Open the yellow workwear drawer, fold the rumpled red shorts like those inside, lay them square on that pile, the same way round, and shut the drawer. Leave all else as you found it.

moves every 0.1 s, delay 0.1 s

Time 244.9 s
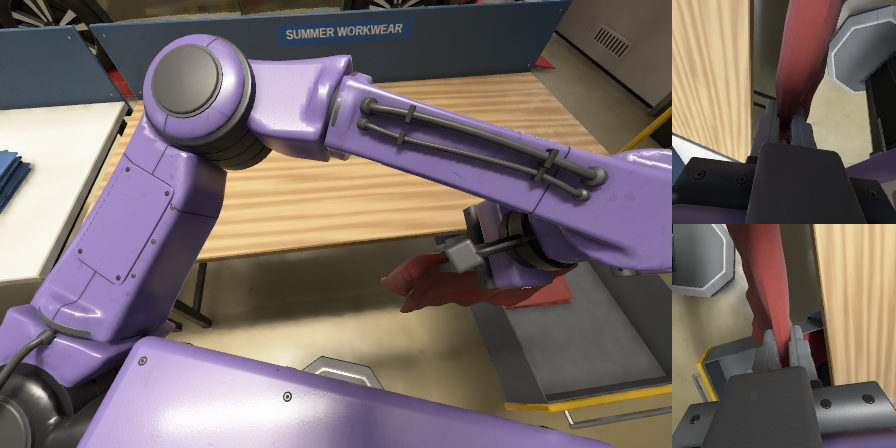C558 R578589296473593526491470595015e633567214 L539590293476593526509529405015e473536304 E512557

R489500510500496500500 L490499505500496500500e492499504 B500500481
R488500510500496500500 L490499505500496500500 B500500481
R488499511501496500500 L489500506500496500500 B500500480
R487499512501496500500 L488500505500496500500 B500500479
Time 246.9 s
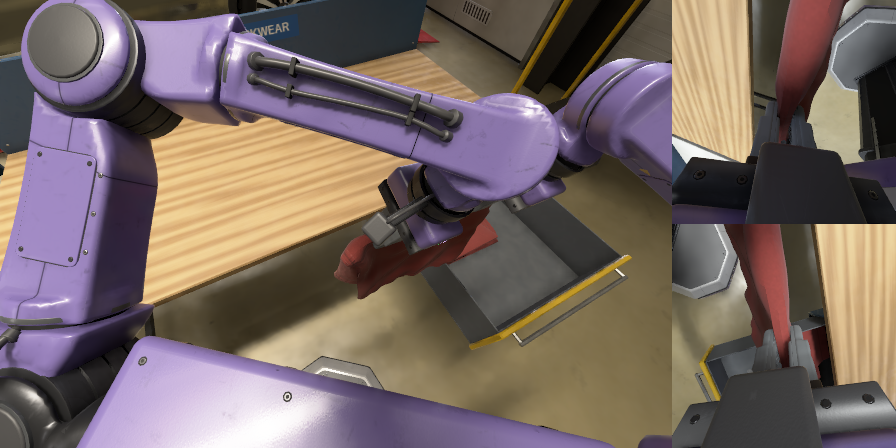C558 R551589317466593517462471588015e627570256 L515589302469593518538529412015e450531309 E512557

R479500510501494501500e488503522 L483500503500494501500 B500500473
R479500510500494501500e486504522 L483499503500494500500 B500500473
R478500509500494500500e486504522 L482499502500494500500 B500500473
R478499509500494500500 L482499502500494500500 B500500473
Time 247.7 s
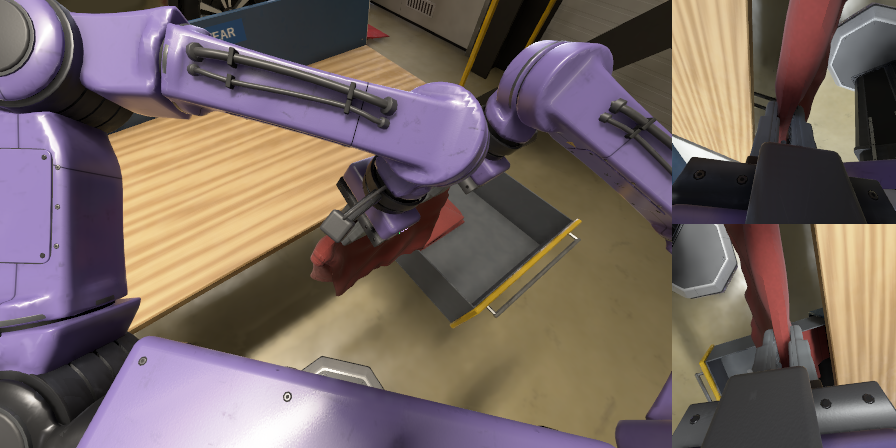C558 R535590324464593511449471581015e617571272 L503590304466593513550529419015e438530310 E512557

R477500507501494501500 L482500500500494501500 B500500474
R477500507501494501500e483502517 L482500500500493500500 B500500474
R478499506500494501500e483502516 L482499500500494500500 B500500474
R478499505500494500500e482501516 L483499499500494500500 B500500474
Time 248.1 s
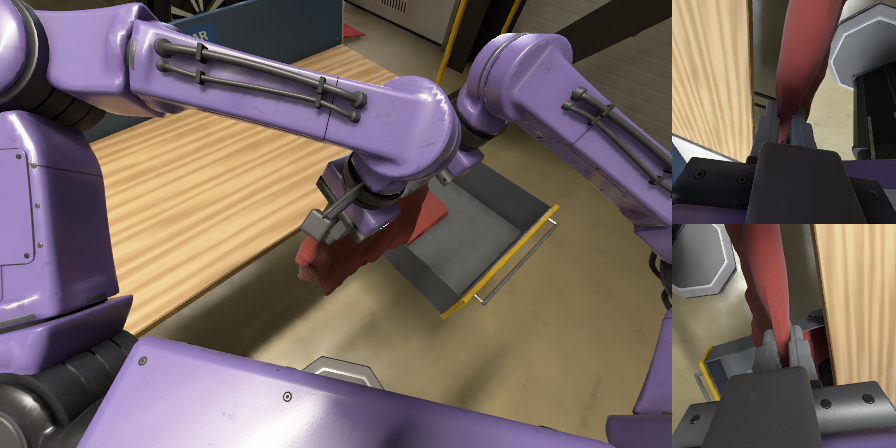C558 R527589327463593509443470577015e611571278 L496589304466593510557529423015e432530309 E512557

R478499505500494500500e482500515 L483499498500494501500 B500500475
R478500505501494500500e482500514 L483500498500494500500 B500500475
R478500504500495500500e482499514 L483500498500494500500 B500500476
R478500503500495500500e482500513 L483500498500494500500 B500500476
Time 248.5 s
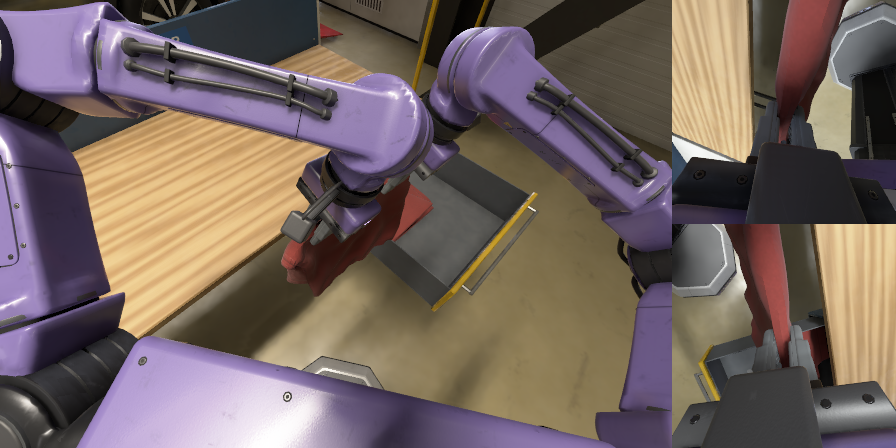C558 R519590329463593506438470572015e604571283 L490590304465593508562529427015e426529307 E512557

R478499503500495500500 L483499498500494501500 B500500477
R478499503501494501500 L484499497500494500500 B500500477
R479499502501494501500 L484499497500495500500 B500500477
R480499502500495500500 L485499497500495500500 B500500478
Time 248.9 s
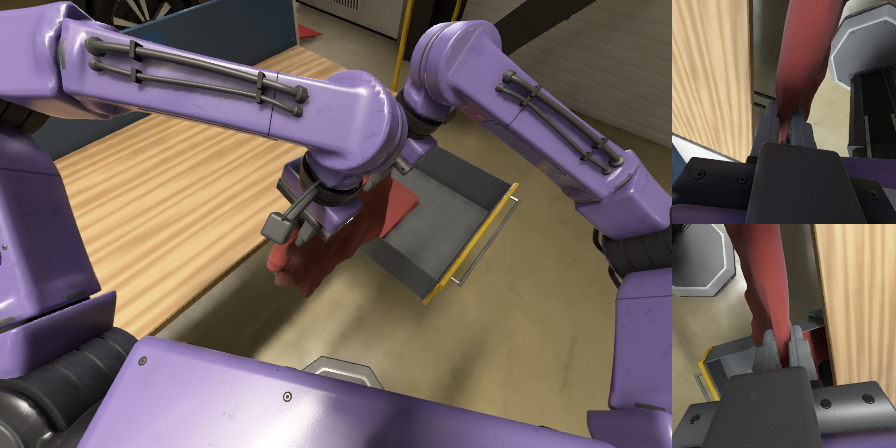C558 R512589330462593504433470568015e598570287 L484589303464593505567529432015e421529305 E512557

R480499502500495500500 L485499497500495501500 B500500479
R480500502500495500500 L485500497500495501500 B500500480
R480500501500495500500e483502508 L485500497500495500500e486503496 B500500480
R482499500500495500500e483503507 L487499496500495500500 B500500480
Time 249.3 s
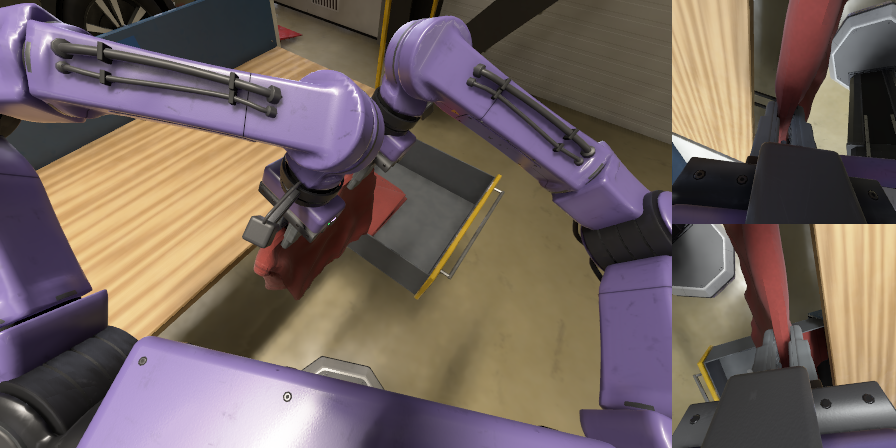C558 R504589331462593501429470564015e592569291 L479589302464593503571530436015e416528303 E512557

R483499500500496500500 L487499496500495500500 B500500481
R483500500500496500500 L488499496500495500500 B500500482
R483500500501496500500 L488500496500496500500 B500500483
R483499499501496501500 L488500496500496500500 B500500484
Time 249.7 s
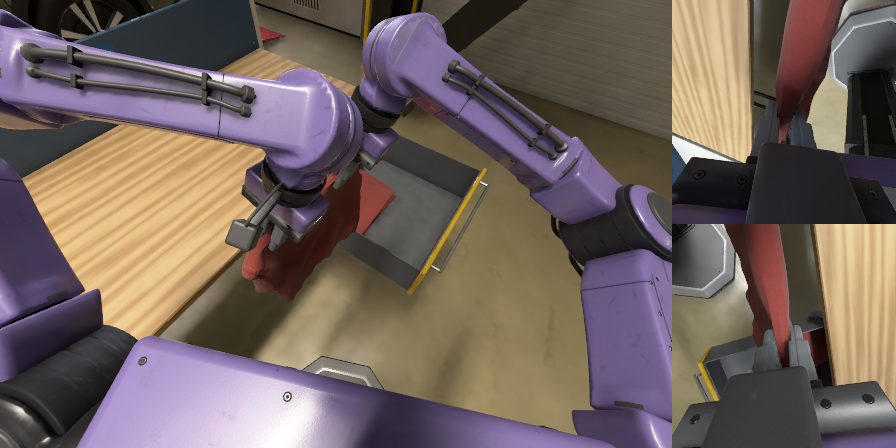C558 R498589331463593499425471560015e586570293 L474589301464593501575529441015e410529301 E512557

R484499499500496501500 L488500496500496501500 B500500485
R485499499500496501500 L489499496500496501500 B500500486
R486499499500496500500 L491499496500496500500 B500500486
R487499499500497500500 L491499497500497500500 B500500487
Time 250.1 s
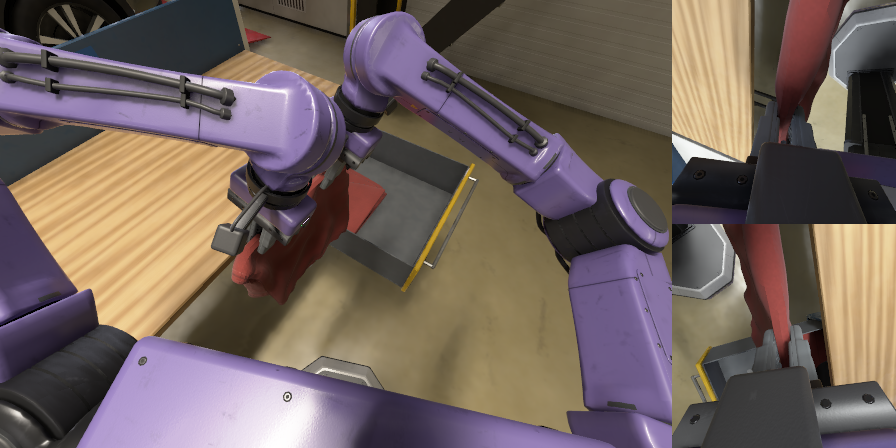C558 R492589331462592497422470556015e582569295 L470589300464593499578530444015e407529299 E512557

R488499499500497500500 L491500496500497500500 B500500488
R489500499500497500500e488503503 L492500496500497500500 B500500489
R489500499500497500500 L493499496500497500500 B500500490
R490500499500497500500 L493499497500497500500 B500500491
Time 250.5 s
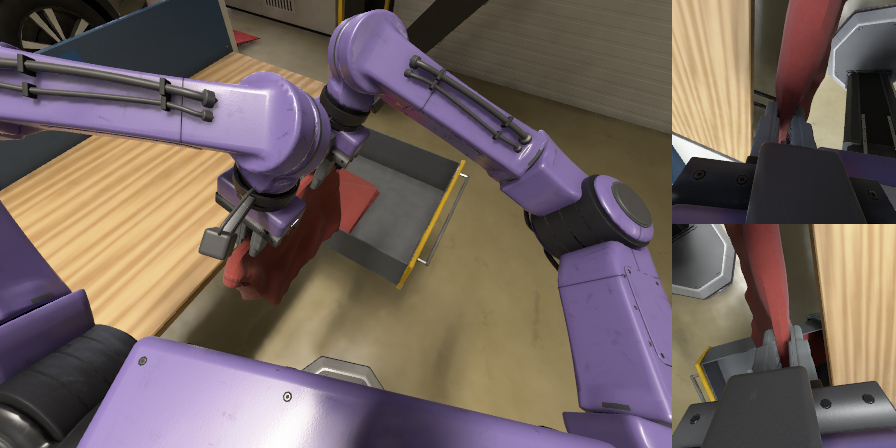C558 R488589331463593495420470553015e577569296 L467589298464593498580529447015e403530297 E512557

R491499499 L493499497 B500500491
R492499498500498500500 L494500498500498501500 B500500492
R493499499 L495499498500498501500 B500500493
R493499499500498500500 L496499498500498500500 B500500495
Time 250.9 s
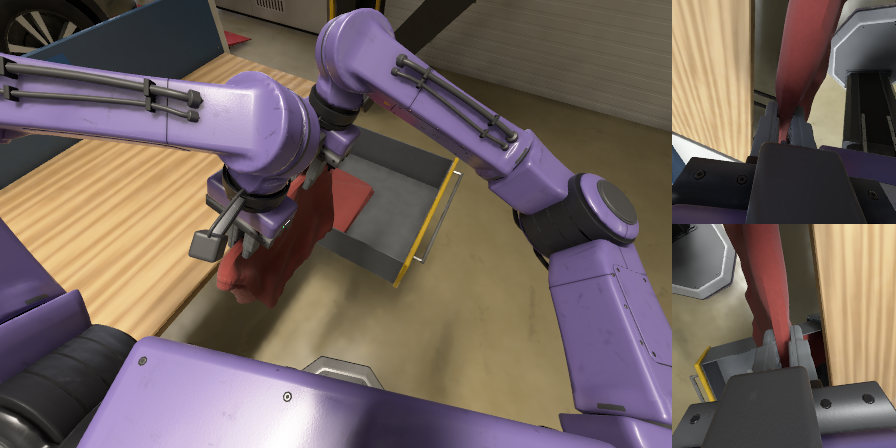C558 R485589330463593494419471550015e574569296 L465589298464593497581530450015e401530295 E512557

R493499499 L496499497500498500500e493504500 B500500496
R494500499501498500500 L496500497e495504501 B500500497
R495500499 L496500498500499500500e496502500 B500500497
R497500499 L498500499500499500500
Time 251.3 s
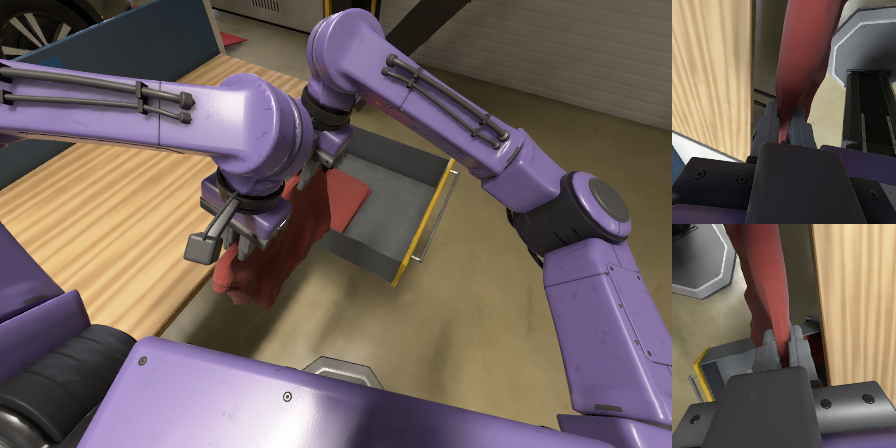C558 R483589330463593494418471549015e572568296 L463589297464593496582530451015e400531295 E512557

R498499499 L499499499
R498499499500499500500 L499499499
hold
hold
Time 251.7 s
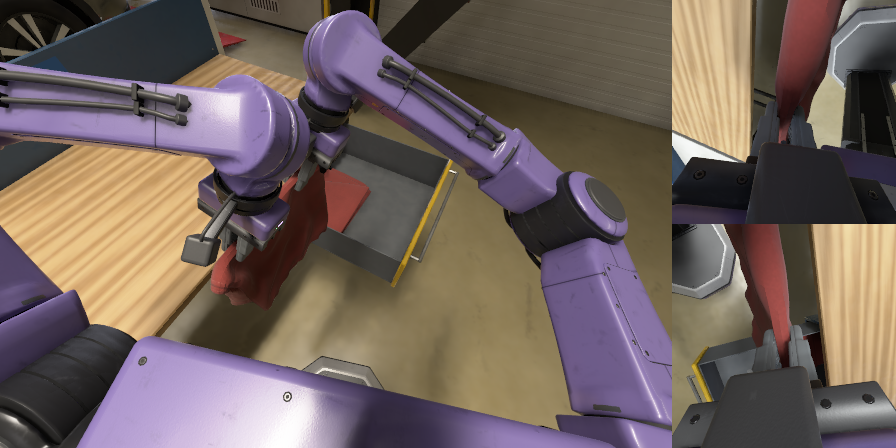C558 R482590330463593494417470548015e571569296 L463590297464593496583530452015e399532295 E512557

hold
hold
hold
B501500500
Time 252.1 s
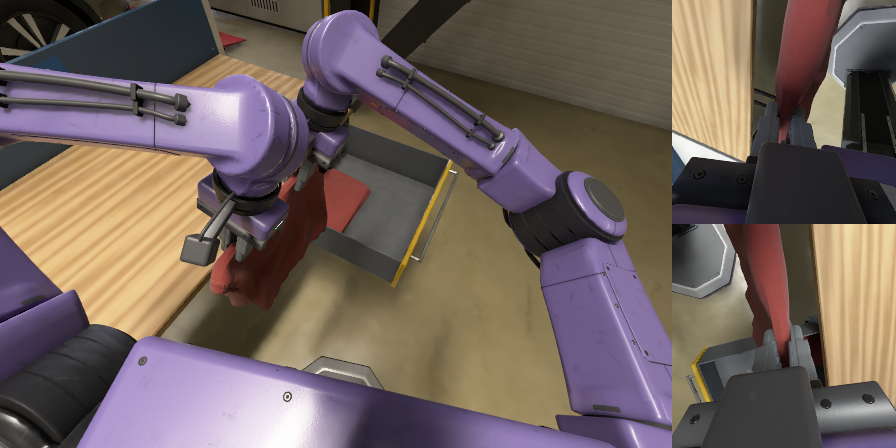C558 R481590330463593494417470547015e571568297 L462590297464593496583530452015e399532295 E512557

B508500500
B520500500
B534500500
B546500500
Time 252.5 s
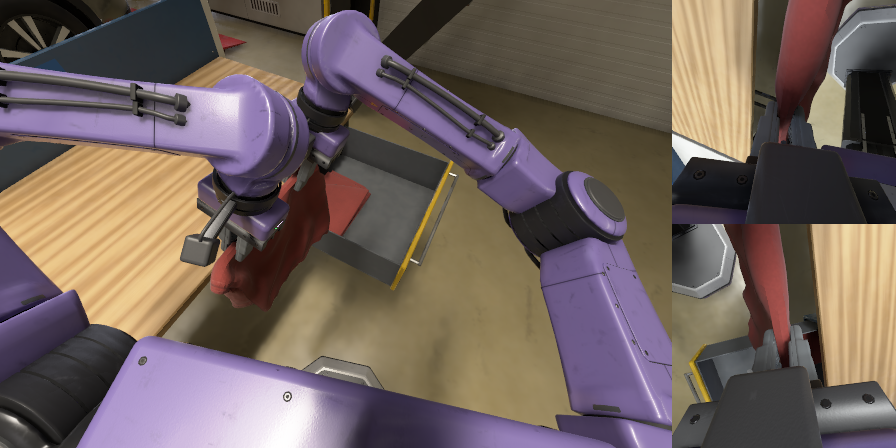C557 R481589331463593494417470547015e571569297 L463589297464593496583530452015e399532295 E512557

B556500500
B563500499
B567500499
B568500500
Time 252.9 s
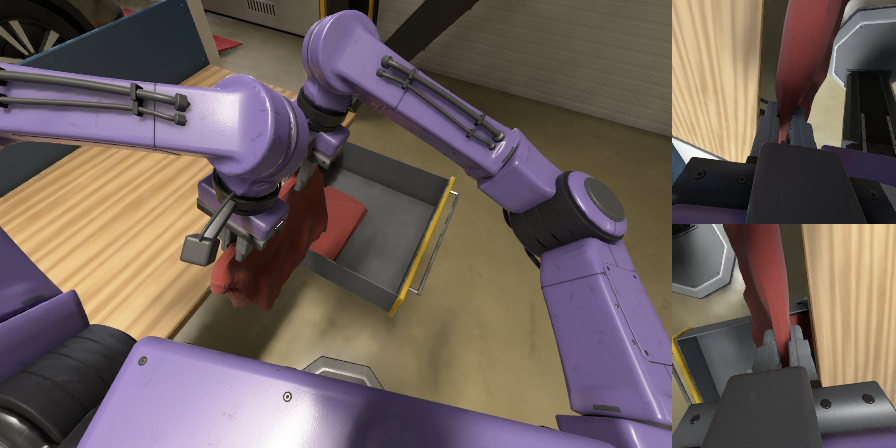C558 R481590330463593494417470547015e570568293 L462590297464593496583530452015e398532291 E512557

B567500500
B563500500
B557500500
B548500500
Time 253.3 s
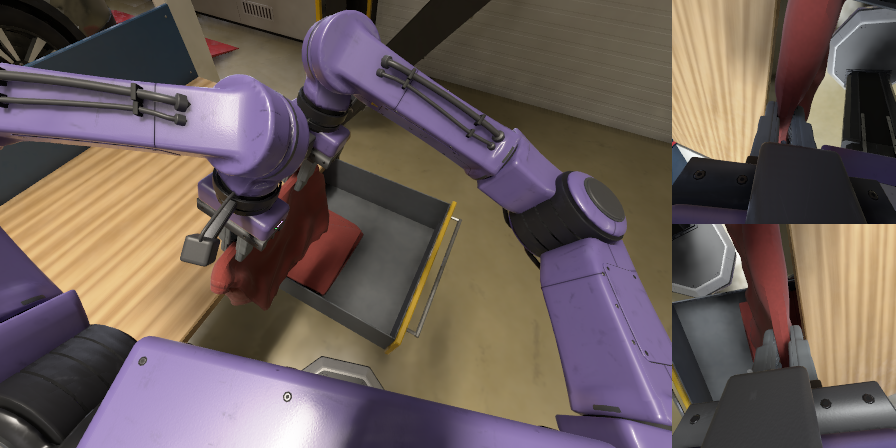C558 R481590330463593493417471547015e570568293 L462590296464593495583529452015e398532291 E512557

B537500500
B524500500
B511500500
hold
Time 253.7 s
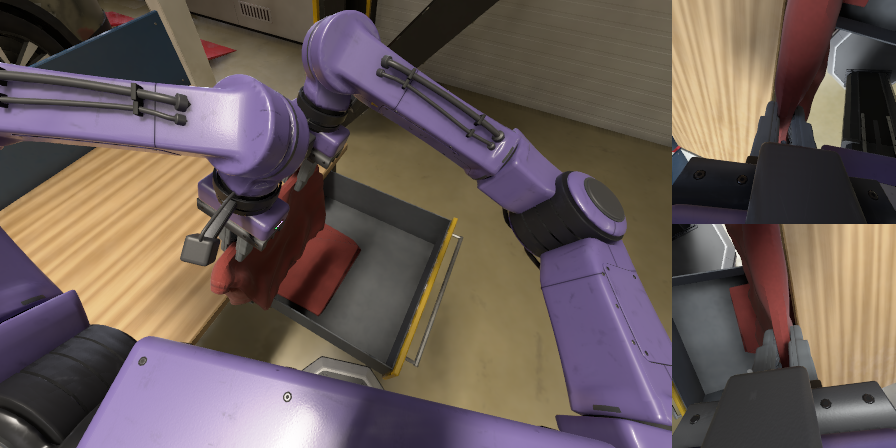C558 R481590330463593493417471547015e570568295 L462590296464593495583529452015e398532293 E511557

hold
hold
hold
hold
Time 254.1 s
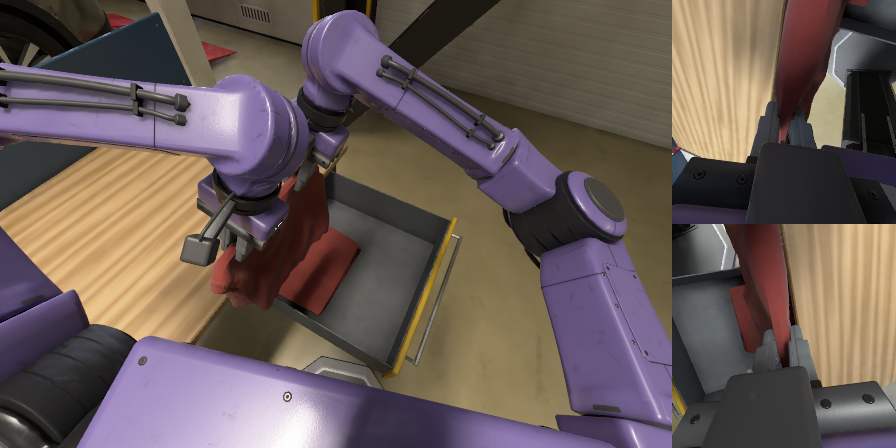C557 R481589330463593494417470547015e571568297 L462590297464593496583530452015e399532295 E512557

hold
hold
hold
hold
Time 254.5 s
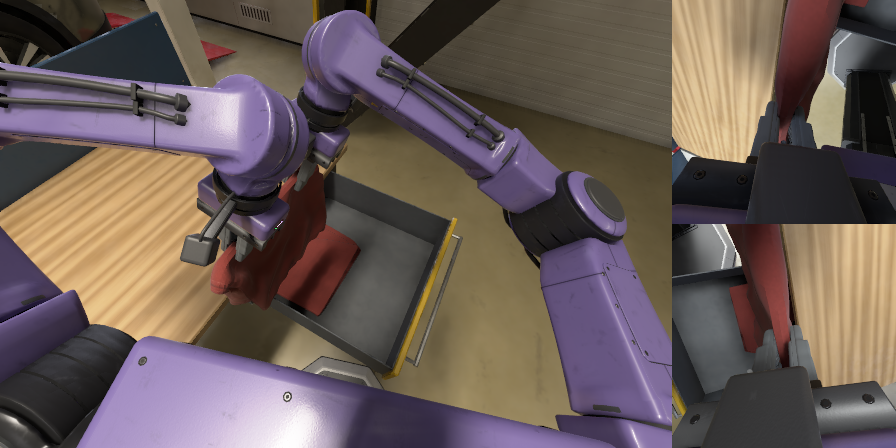C558 R481590330463593494417470547015e571568297 L462590297464593496583530452015e399532295 E512557

hold
hold
hold
hold
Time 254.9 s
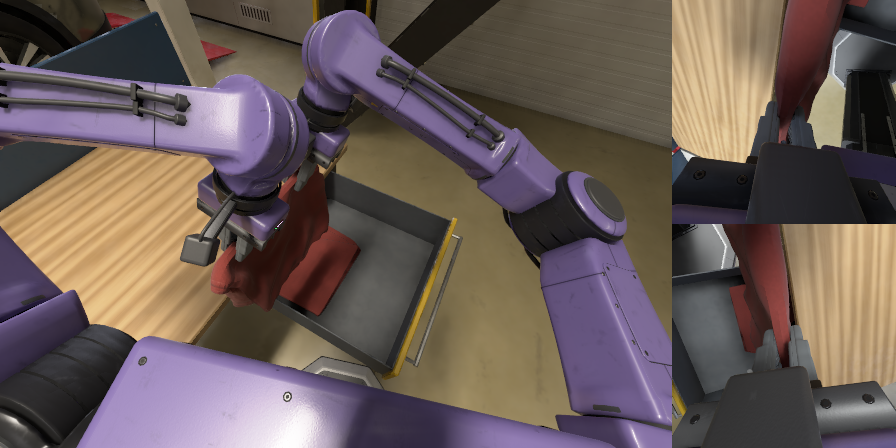C558 R481590330463593494417470547015e571568296 L462590297464593496583530452015e399532294 E512557

hold
hold
hold
hold
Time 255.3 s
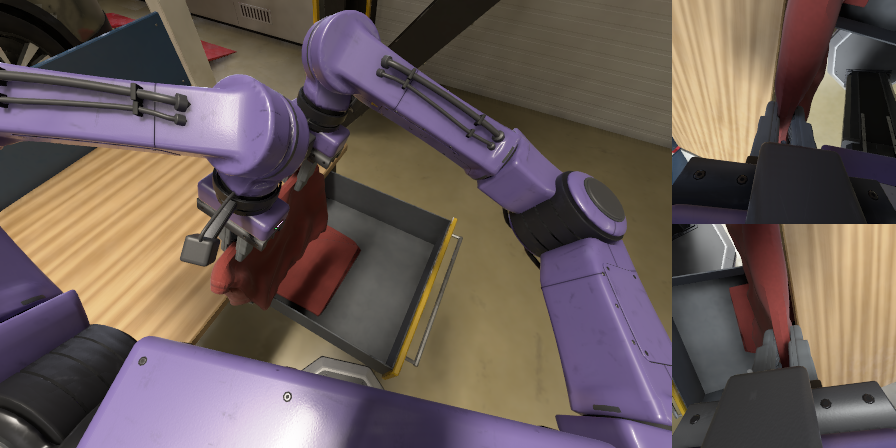C558 R481590330463593494417470547015e571568297 L462590297464593496583530452015e399532295 E512557

hold
hold
hold
hold
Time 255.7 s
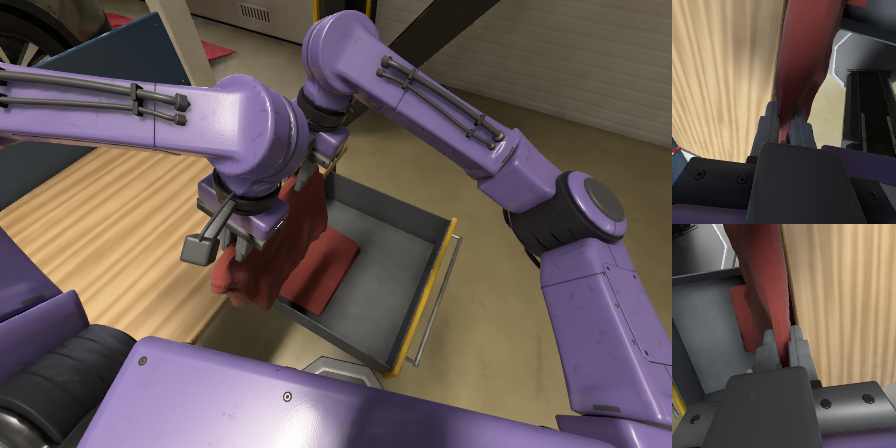C558 R481590330463593494417470547015e571568297 L462590297464593496583530452015e399532295 E512557

hold
hold
hold
hold
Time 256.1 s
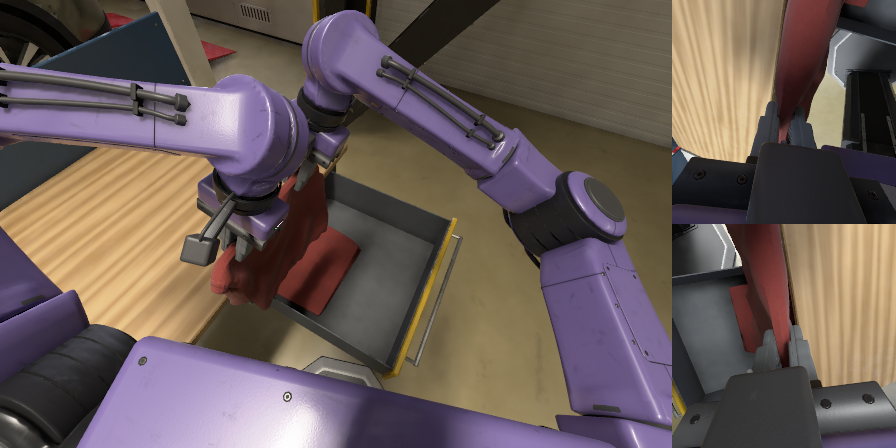C558 R481590330463593494417470547015e571568297 L462590297464593496583530452015e399532295 E512557

hold
hold
hold
hold
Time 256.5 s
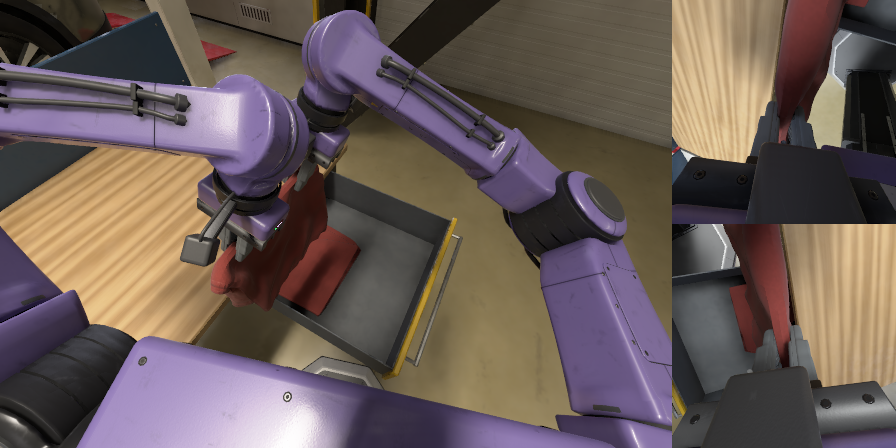C558 R481590330463593494417470547015e571568297 L462590297464593496583530452015e399532295 E512557

hold
hold
hold
hold
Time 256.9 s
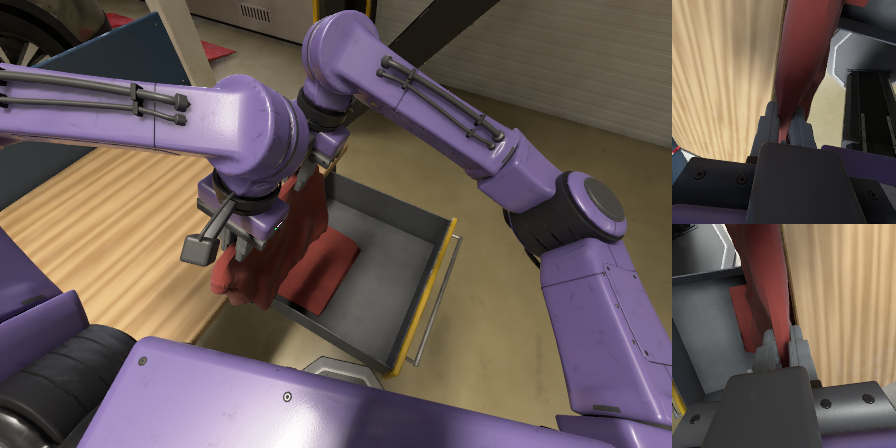C558 R481590330463593494417470547015e571568297 L462590297464593496583530452015e399532295 E512557

hold
hold
hold
hold
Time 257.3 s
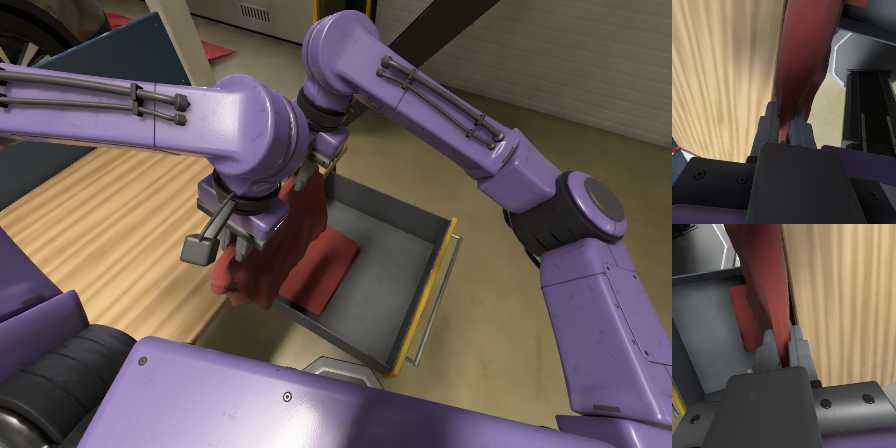C558 R481590330463593494417470547015e571568297 L462590297464593496583530452015e399532295 E512557

hold
hold
hold
hold
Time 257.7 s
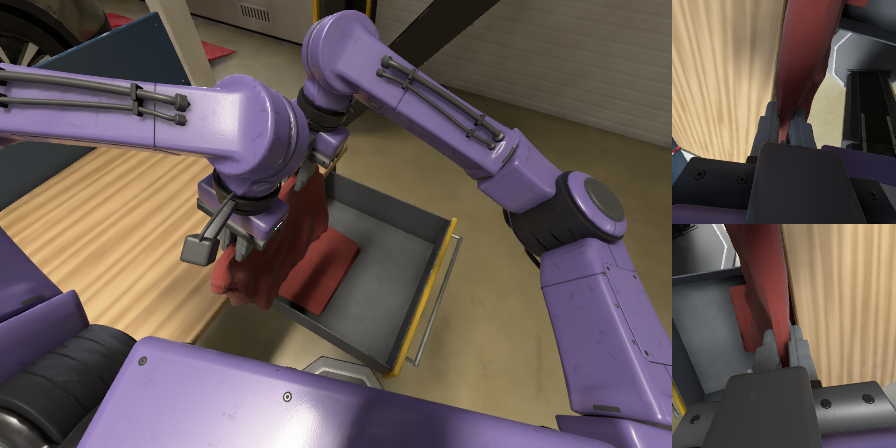C558 R481590330463593494417470547015e571568297 L462590297464593496583530452015e399532295 E512557

hold
hold
hold
hold
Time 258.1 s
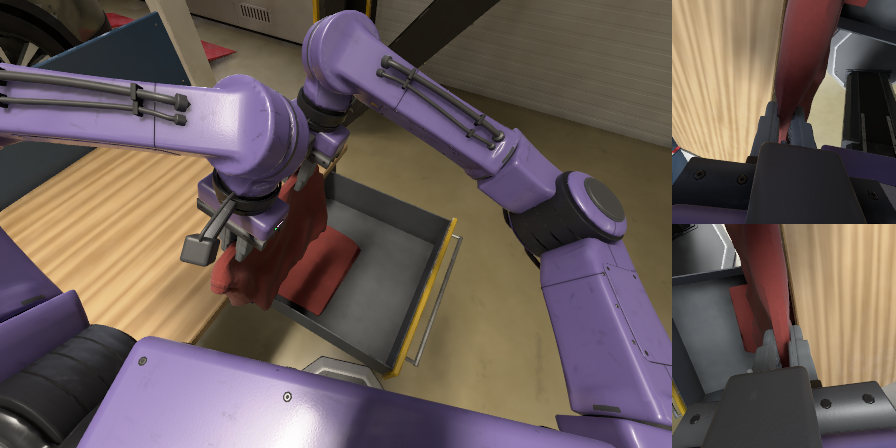C558 R481590330463593494417470547015e571568297 L462590297464593496583530452015e399532295 E512557

hold
hold
hold
hold
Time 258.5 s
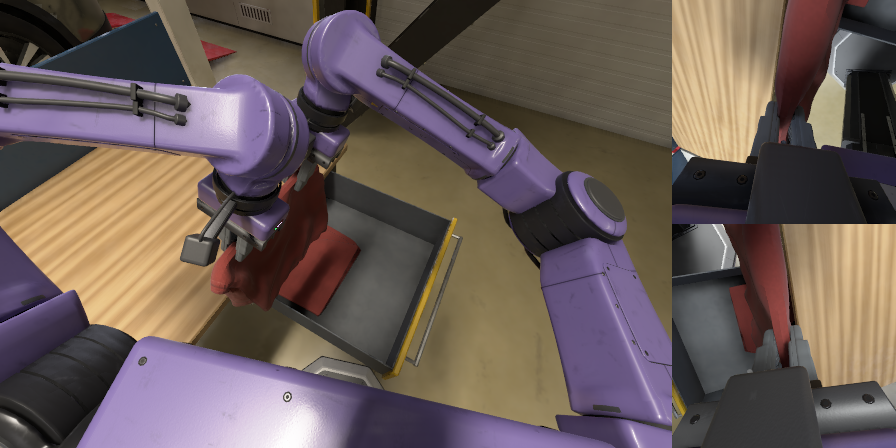C558 R481590330463593494417470547015e571568297 L462590297464593496583530452015e399532295 E512557

hold
hold
hold
hold
hold
